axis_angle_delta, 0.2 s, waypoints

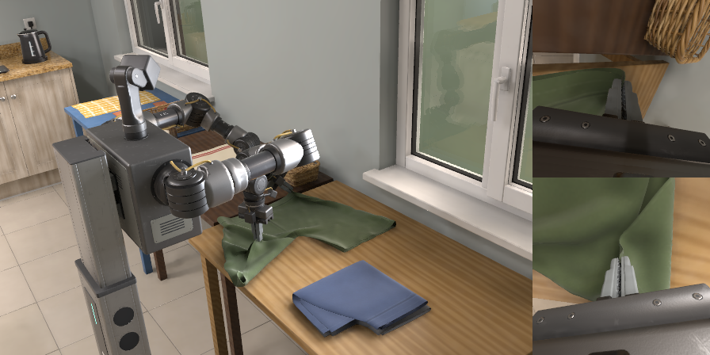R 404 -7 812, 0 0 -100, 42 -91 0, 3. L 697 229 806, 67 1 -74, 74 0 67, 3. Base. Camera -435 -1486 1836, 47 77 -43, 83 -55 -8

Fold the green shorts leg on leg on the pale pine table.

right position: 0.1 -0.5 0.4; gripper: 0.4
left position: 0.0 0.0 0.0; rotation: 0.25 -0.97 0.02 0.1; gripper: 0.0
base: 0.0 0.0 0.0
